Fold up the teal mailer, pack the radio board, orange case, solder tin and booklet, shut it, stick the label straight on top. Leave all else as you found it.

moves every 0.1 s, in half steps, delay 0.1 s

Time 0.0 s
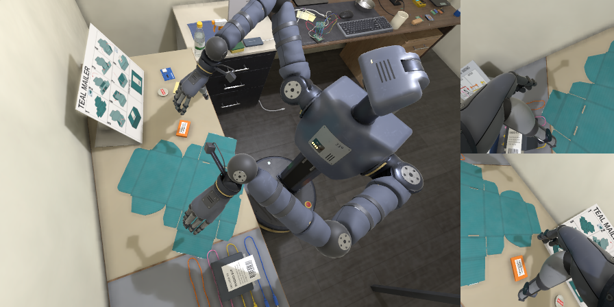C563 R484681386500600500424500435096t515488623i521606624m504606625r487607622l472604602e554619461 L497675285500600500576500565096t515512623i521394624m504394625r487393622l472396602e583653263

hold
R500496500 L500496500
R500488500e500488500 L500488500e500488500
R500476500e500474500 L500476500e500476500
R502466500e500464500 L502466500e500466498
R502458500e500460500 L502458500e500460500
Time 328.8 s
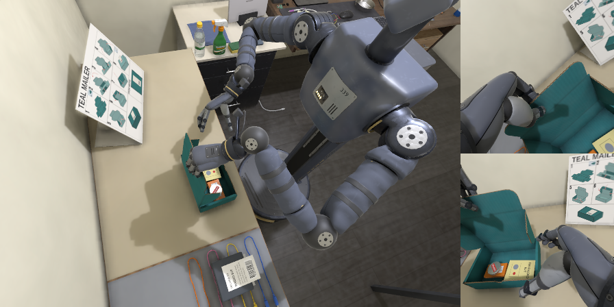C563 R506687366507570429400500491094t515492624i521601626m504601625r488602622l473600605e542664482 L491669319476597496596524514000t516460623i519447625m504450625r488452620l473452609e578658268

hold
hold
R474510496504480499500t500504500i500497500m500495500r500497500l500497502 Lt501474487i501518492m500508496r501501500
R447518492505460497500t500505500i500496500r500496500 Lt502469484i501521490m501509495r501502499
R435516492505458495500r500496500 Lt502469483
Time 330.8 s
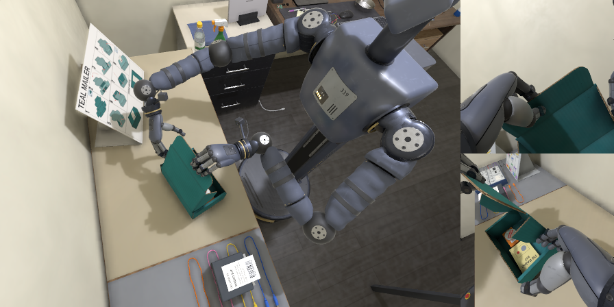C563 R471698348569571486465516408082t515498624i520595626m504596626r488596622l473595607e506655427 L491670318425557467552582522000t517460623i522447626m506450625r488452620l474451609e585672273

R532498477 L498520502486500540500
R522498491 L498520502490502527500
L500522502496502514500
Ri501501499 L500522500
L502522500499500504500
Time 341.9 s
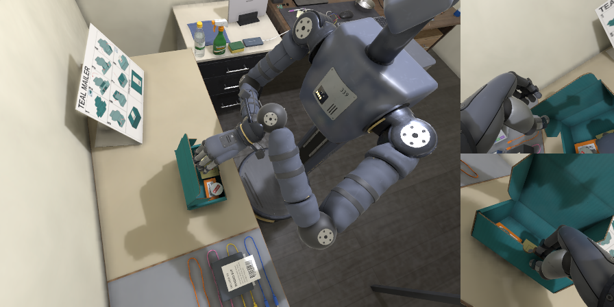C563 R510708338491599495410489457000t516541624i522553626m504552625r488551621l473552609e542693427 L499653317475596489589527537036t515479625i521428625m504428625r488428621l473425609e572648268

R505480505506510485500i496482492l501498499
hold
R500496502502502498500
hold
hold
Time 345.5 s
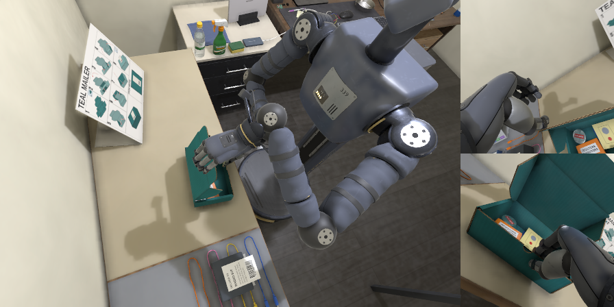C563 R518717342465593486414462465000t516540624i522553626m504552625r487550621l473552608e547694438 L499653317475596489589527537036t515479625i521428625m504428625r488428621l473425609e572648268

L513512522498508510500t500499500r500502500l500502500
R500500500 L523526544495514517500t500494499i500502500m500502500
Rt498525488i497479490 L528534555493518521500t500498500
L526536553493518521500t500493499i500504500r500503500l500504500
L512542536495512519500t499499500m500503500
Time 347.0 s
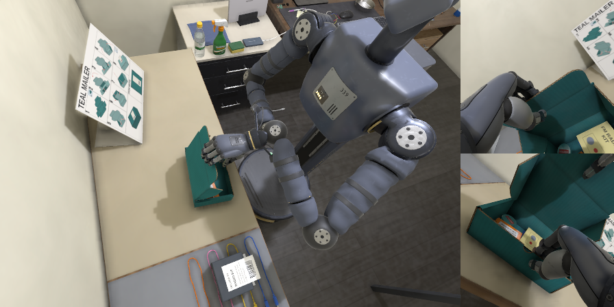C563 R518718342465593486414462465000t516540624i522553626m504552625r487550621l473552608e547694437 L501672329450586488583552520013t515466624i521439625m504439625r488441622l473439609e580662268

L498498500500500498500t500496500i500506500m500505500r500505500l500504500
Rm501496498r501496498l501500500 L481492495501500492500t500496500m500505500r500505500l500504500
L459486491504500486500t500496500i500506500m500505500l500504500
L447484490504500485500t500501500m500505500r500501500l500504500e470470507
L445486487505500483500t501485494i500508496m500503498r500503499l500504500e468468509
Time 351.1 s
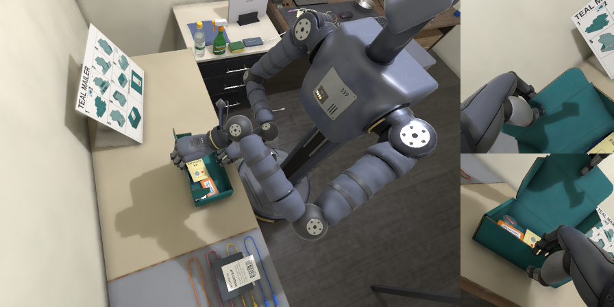C563 R518717342465593486414463465023t515528624i521566625m504566626r487567622l472569609e547694438 L479669324470595493593531522000t515460624i520448625m505449625r488450621l473448609e569651274

R494458501509512467500t500498500i500502500m500502500r500502500l500502500e479498456
R485452516512512463500
R474460538510506465500t500497500i500502500m500502500r500502500l500502500
R461470569504502472500
R451480589500498478500t500496500i500503500m500504500r500504500l500504500 Lt504467482i499521489m500507496r500502499l499500500
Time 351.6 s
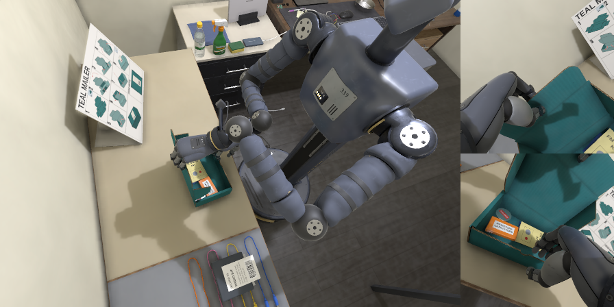C563 R515708348493600495405492470028t515525624i521569625m504568625r487569622l472571609e543693432 L479669324470595493593531522000t516459623i520447625m505449625r488451620l474450608e568651274

R450486585495494479500i500503500
R454488570493490483500t500497500i500504500m500504500r500503500l501504500e486462585
R463490553490488484500t500496500i500504500m500504500r500503500l501503500 Li497520490l501501500
R469492542490488486500r500503500l500503500
R470494536490488488500t500495500i500504500m500504500r500505500l500504500
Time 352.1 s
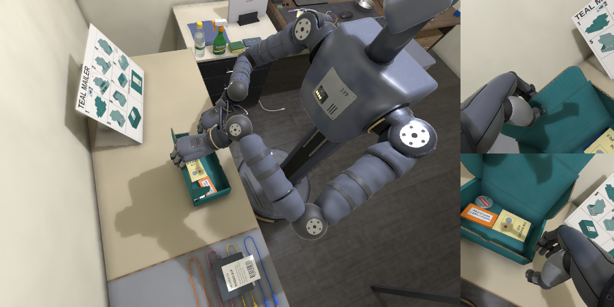C563 R503704367511599490407506463039t515520624i521574625m503574625r487574622l473576609e539684454 L479669324470595493593531522000t517460623i523447625m504449624r487450621l473450608e568651274

R470494534490488488500
R471494532490488488500t500495500i500505500m501505500r500505500l500505500
R471494530488488488500t500497500i500503500m501503500r500503500l500503500
R472494526488486488500t500495500i500505500m500505500r500505500l500505500
R472494522490486488500t500497500m500503500r500503500l500503500
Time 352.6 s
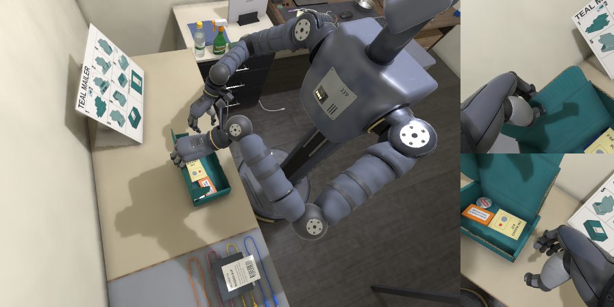C563 R495702376524595482414512451050t515515624i521579625m504580626r487580622l472582609e538676467 L479669324470595493593531522000t517460623i523447625m504449624r487450621l474450608e568651274

R471494516490488488500t500494500i500506500m500505500r500505500l500505500
R470496513490488488500t500497500i500503500m500503500r500503500l500503500 Lt502467482m500506497
R470498509488488488500t500494500i500506500m500506500r500506500l501503500
R471496505488488488500t500497500i500503500m500503500r500503500l500503500
R471496502490486488500t500494500i500506500m500506500r500506500l501503499
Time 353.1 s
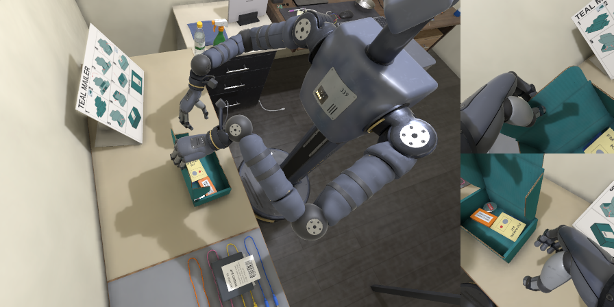C563 R487701380538589475423516439063t515508624i521586626m504586626r487587622l473588609e536671469 L479669324470595493592531522000t517460623i523447625m504449624r487450621l474450608e568651274

R472498498490486488500i500503500m500503500r500503500l500503499
R473498494490488488500t500494500i500506500m500506500r500506500l500506498
R473498492490488488500i500503500l499506498 Lt501467483
R473498490488486488500t500494500i500505500m500506500r500506500l499507497
R471498489488486488500
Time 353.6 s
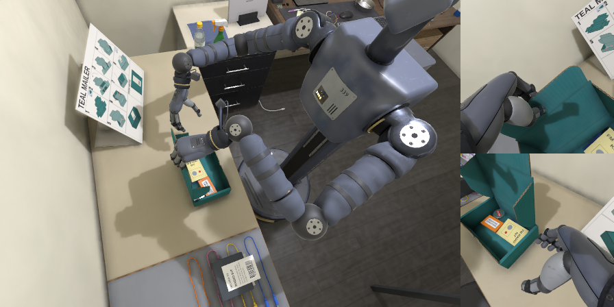C563 R480700378551581472433517428077t515501624i522593626m504593626r487594622l473594607e530672463 L479669324470595493592531522000t517460623i523447625m504449624r487450621l474450608e568651274

R472498487490488488500t500495500i499506500m500505500r501505500l500505498
R472498483490488488500t500496500m500504500
R473498479490486488500t500495500i500505500m500505500r500505500l500505497
R476498474490488488500t501496500i500504500m500504500r500504500l500504498 Lt500467482i496521489l501501499
R484498459491490491500t501497499i500503499m500504499r500504500
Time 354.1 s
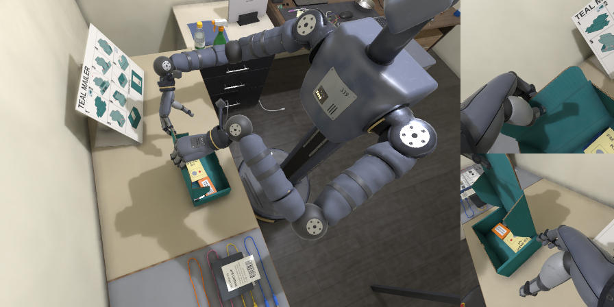C563 R473699373564571472446516418093t514493624i521601626m504600626r488601622l472600605e522671450 L479669324470595493593531522000t517460624i523447626m504449624r487450621l474450608e568651274

R495500442493490493500m500503500
R509498433495494495500t500499500
R518498428
R523498429i502506498 Li497522489
R525500431i503511497 Lt502468483l499500500
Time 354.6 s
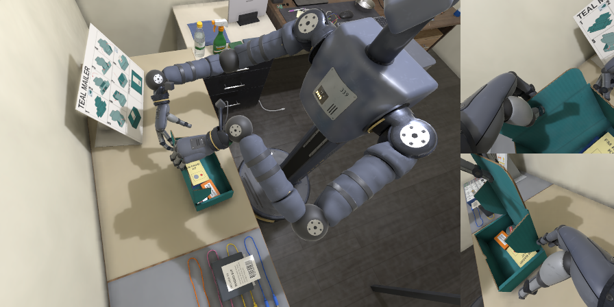C563 R473698356569567471450515415092t515490624i515591628m504604626r488604622l472602603e517671434 L479667323470595492592531523000t514459623i522447625m504448625r487450621l474449608e569651273

R520502451i507517496 Lt506465481i498521490m501508496r501503499l499499501
R508500473i508521495m501499500
Ri508523493
Ri507523492m503493501
Ri507522492m503489502
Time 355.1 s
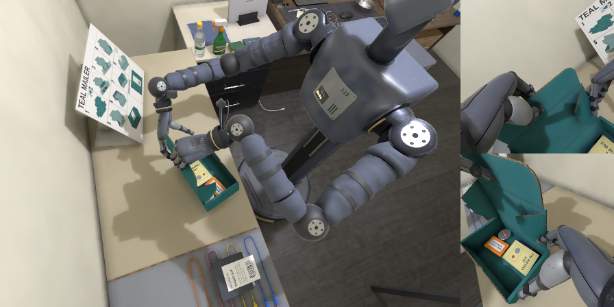C563 R475699351569567471449515415096t515490624i519596627m502613623r488604622l472602603e517672432 L479666322469595492592532523000t515457623i519443626m504448625r488452620l473448609e568650273

Ri508521492m504485503
Ri507519493m504482504
Rm504479504
Ri505518493m505477504 Lt504468482i500526488m501507496r500501500l500501500
R505496493i505518493m505475505
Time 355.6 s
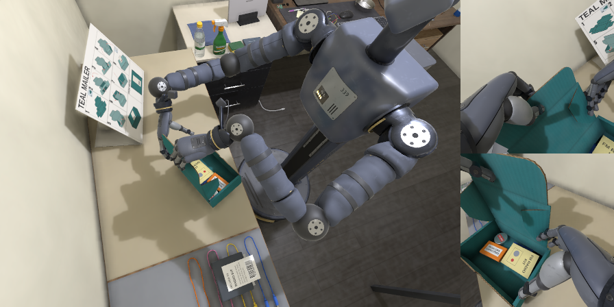C563 R475699351568567471449515415096t515490624i522601625m502615622r488604622l472602603e518672432 L479666323469595492592532523000t515457623i519443627m504449624r488453620l473448609e568650273

R504496499m505473505
R501496506m505471504
R498496510i503519492m504470503
R496496512i502519492m503470503 L499516508500502498500
R496496514i501518493m503468503
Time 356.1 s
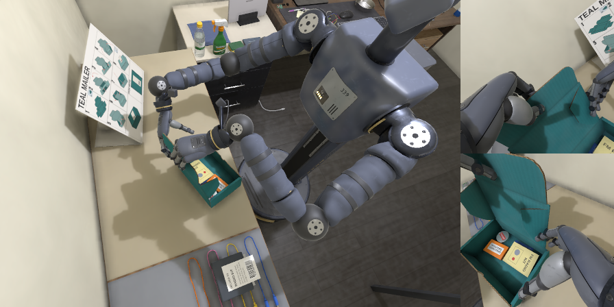C563 R475699353569567472450515415096t515490624i524598626m504612624r488604622l472602603e518672433 L479667323469595493592532523000t516456623i520443627m505448624r488453620l473449609e568650273

R496496515m503467502 L501512508
R497494516i500519493m503467501
R497494516i499518494m503467501
R495496517m503467500
R495498517i498518494m503467500
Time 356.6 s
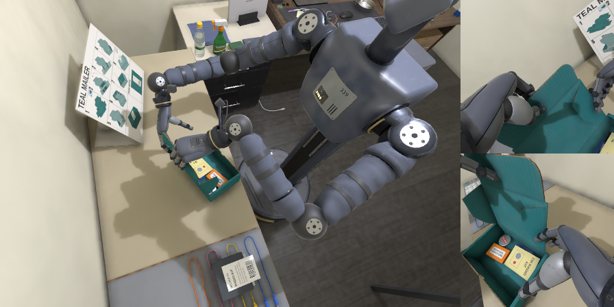C563 R474699357569567472451514414096t515490624i526595626m504607625r488604622l472602603e518672435 L479668324470595493592531523000t518457623i521443627m505448624r488453620l473449609e568651274

R497498518i496517494m503467499 L502504500
R497498520i495516495m503467499 L500504500t500468481r500501500l500501500
R494496527i494517495m503467499 L500504498
R490496535i493517495 L502504498
R489496541 L502504498r500502499l500501500
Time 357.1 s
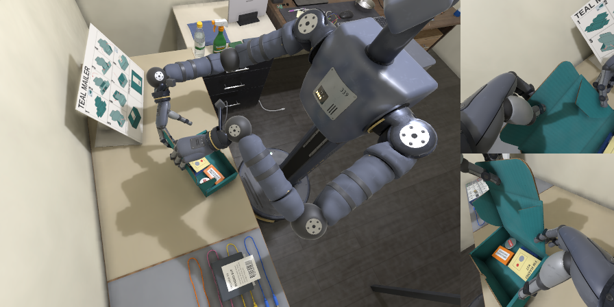C563 R473698363569567472451513414094t515490624i525594627m505605625r488604622l472602603e518671438 L479670324470595494593530523000t519456623i521443626m505449624r488453620l473450609e568652274

R489496545i492517495 L503504496
R487492543i491516495 L501506494t498469481r501503498
R491492533i500498501m500517501
R495496517i502494502m499527501
R499500504m499523500 Lt497469482m500506497r500501500
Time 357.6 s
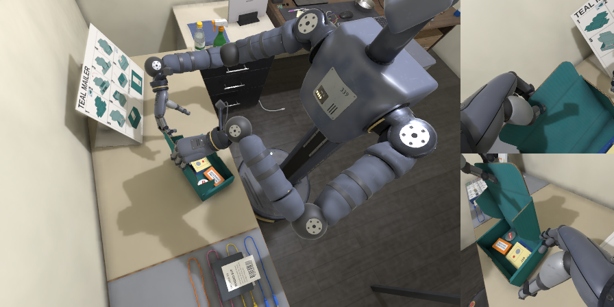C563 R470696373569566472451515414093t515490624i519607623m506590626r488604622l472602603e518669443 L479670324470595493592531523000t519456623i521444626m505449624r489454620l473451609e569652274

Ri502497501m498513499
Ri501499501
hold
L500502498t496469482r500503499
Rm500501500 L500500498500504500500
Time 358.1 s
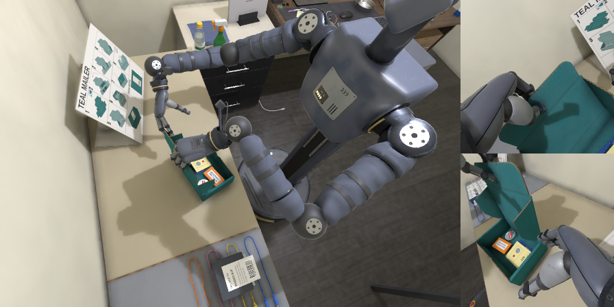C563 R470696373569566472451515414096t515490624i521604625m504603625r488604622l472602603e518669443 L479670324470595493592531523000t519456623i521444626m505449624r488454620l473451609e569652274

L500500498500512500500
L501498496500516502500
L500500498500518502500
L500500498500518500500t495469481r501500500
L502500498500518500500
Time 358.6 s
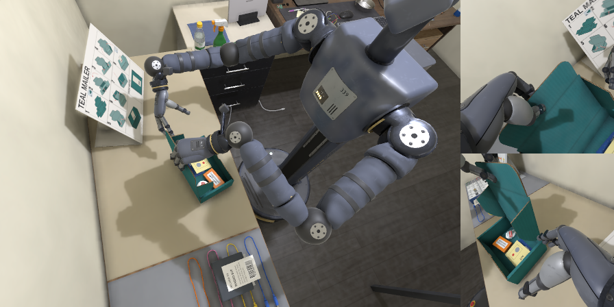C563 R470696373569566472451515414096t515490624i521603625m504604625r488604622l472602603e518669443 L479670324470595497594531511000t518457623i521443626m505449624r488456620l473451609e571652271

L500500498500518502500e511490482
L500500498500518502500t494469482r500502499
L500500498500518500500
L500500498500518500500
L500500498500518502500m500504498r500499500
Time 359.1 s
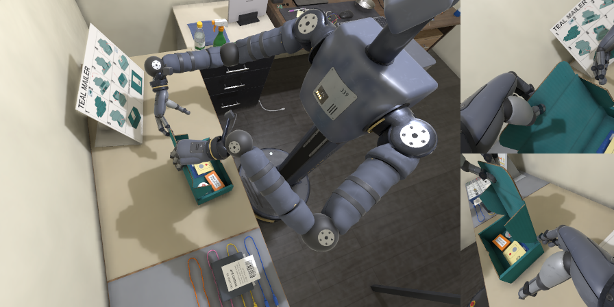C563 R470696373569566472451515414096t515490624i521603625m504604625r488604622l472602603e518669443 L479670324470595502595530494000t518457623i520443626m505450624r488456620l473451609e574650266

L500500498500520502500
L500502498500516500500
L500506498
L500508500
hold
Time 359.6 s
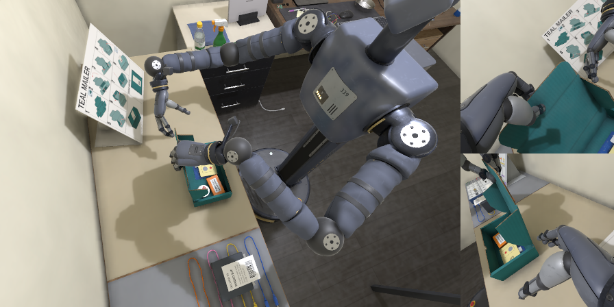C563 R470696373569566472451515414096t515490624i521603625m504604625r488604622l472602603e518669443 L479670324470595506594531485000t518457623i520443626m505449624r488455620l473451609e576649264

hold
R480508487500496502500 Lt493469482r500501500
R468514471499492504500
R481512454499492504500
R501508445500494502500
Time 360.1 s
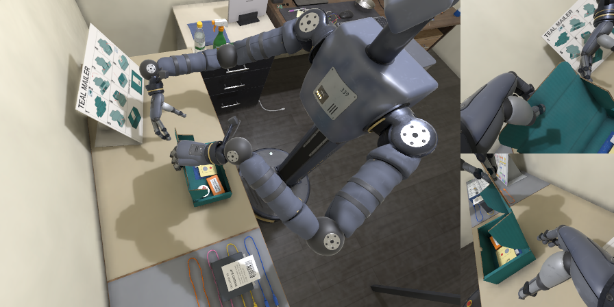C563 R466698369569567474454514412096t515490624i521603625m504604625r488604622l472602603e514667437 L479670324470595506594531485000t518457623i520443626m505449624r488455620l473451609e576649264

R515504444
R523500445 Lt492469482
R526500451
R527500460e507510497
R525500468
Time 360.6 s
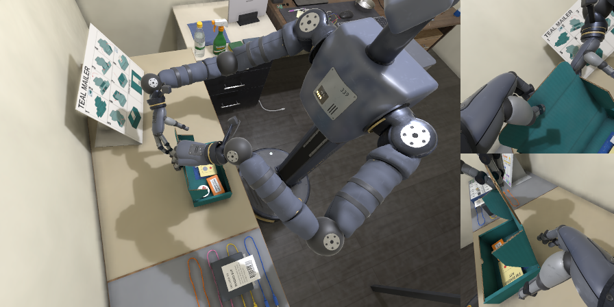C563 R472699354569568476456513411096t515490624i521603625m504604625r488604622l472602603e514669429 L479670324470595506594531485000t518457623i520443626m505449624r488455620l473451609e576649264

R524498475
R522498487
R519500497
R510500502
hold
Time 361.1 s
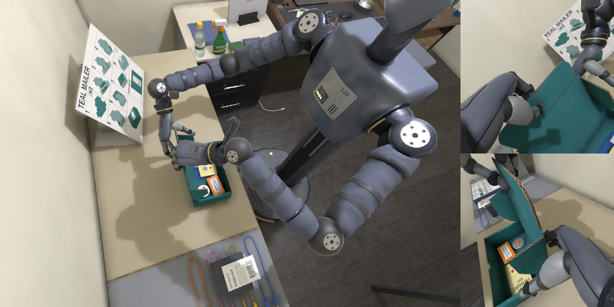C563 R478698350569568475456513411096t515490624i521603625m504604625r488604622l472602603e517672430 L479670324470595506594531485000t518457623i520443626m505449624r488455620l473451609e576649264

hold
Lm500504498r500502499
hold
hold
Lr501500500
R498500500
hold
Lr500502498
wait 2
L502508500498492510500
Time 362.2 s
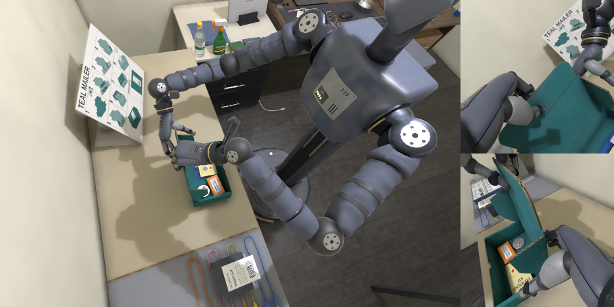C563 R478698350569568475456513411096t515490624i521603625m504604625r488604622l472602603e517672431 L479670324470595506594531485000t518457623i520443626m504449624r489456619l473451609e576649264

L504508501499484520500
L506508503500482522500
L506508503500482524500
L506508503500484526500
L504508503502484527500
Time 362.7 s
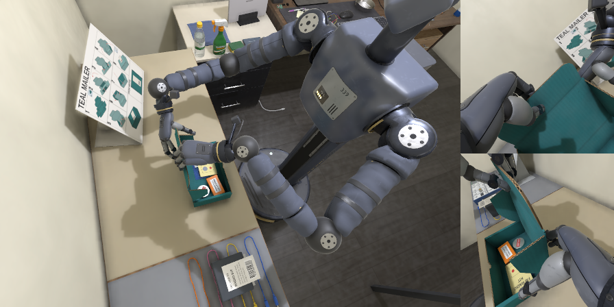C563 R478698350569568475456513411096t515490624i521603625m504604625r488604622l472602603e517672431 L480671324454589501589546497000t517457623i520444626m504448624r488453620l473451609e579657266

L504506503502484527500t493469482r501506497
L506506503500486528500
L506506503499486530500i499524489r502508496e523542518
Ri501499500 L506506503499488530500
L506506503499488530500
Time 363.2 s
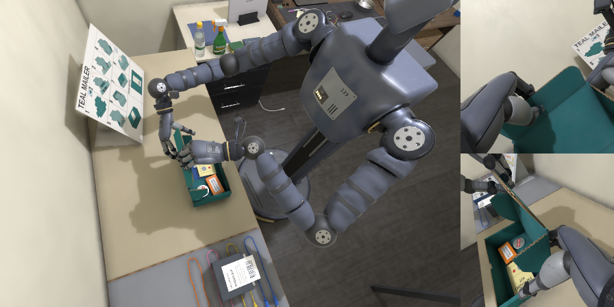C563 R477698350569568475455513411096t515490624i520605624m504604625r488604622l472602603e517672431 L481671325435575493575566507000t515457623i520445626m504447625r487451621l472450609e584668271

Ri501498501 L508506503497488532500i500522489l502502499
Ri501498501 L508506503497490532500
L508506501497490532500i500521490r502510494l504504498
L508506501497492532500
L508506503497492534500e517526521
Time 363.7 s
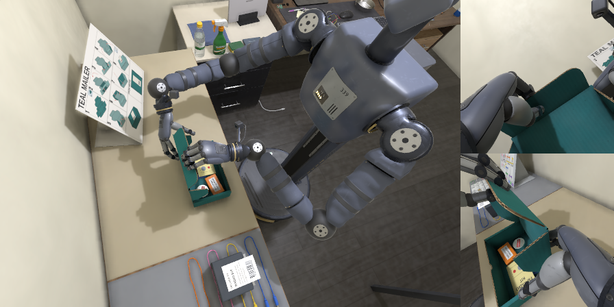C563 R477698350569568475455513412096t515490624i521606624m504604625r488604622l472602603e517672431 L483672325417553483552585510000t514458623i520446625m504447625r488449622l472447610e592680278

Ri501496501 L510508504497492534500
R502502500i501495502 L510510504495492530500i499519491
L506506503499494520500
Ri501494502
Ri501493502
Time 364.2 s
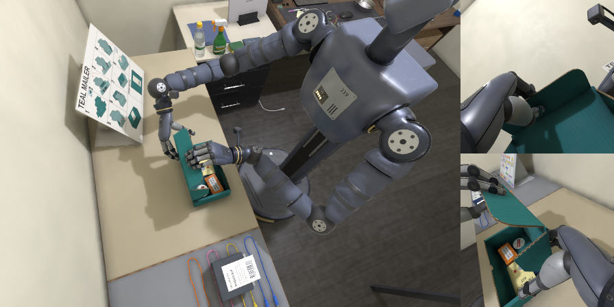C563 R477698350569568475455513412096t515490624i521606624m504604625r488604622l472602603e517672431 L485674326409534477533594507000t514458623i523446626m504447625r488448622l472446610e594684281

hold
L500500498501498504500
Ri501493502 L504506501501496508500
Ri500493502 L506512503500494512500r502512493l504506497
L504518503499496516500
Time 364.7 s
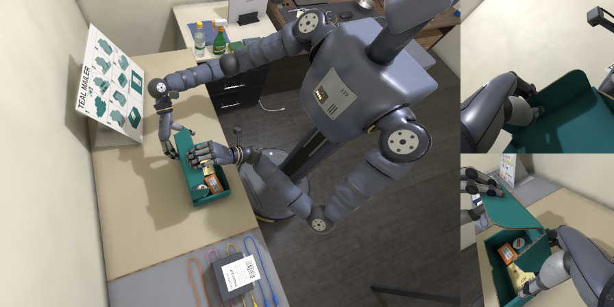C563 R477698350569568475455513412096t515490624i521604624m504604625r488604622l472602603e517672431 L486674327408531476530595507000t514458623i524447626m504447625r488448622l472446610e595684282

Ri500493502 L502524500499498516500
L500528500500498514500t495468482r501512493l504505498
L498530500498498512500
Ri501492503 L498530498498498510500t496468482r500511493l503503498
L496528497501500508500l501501499
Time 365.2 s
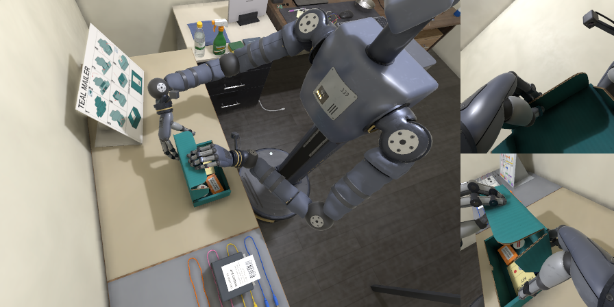C563 R477698350569568475455513412096t515490624i520605624m504604625r488604622l472602603e517672431 L487678327405516474516599503000t514459623i524447625m504446625r489447621l475448609e595686285

L496522497501500504500
Ri502491503 Lt497467481l498498500
Li496519491r503512493l497497501
Ri502490503
hold
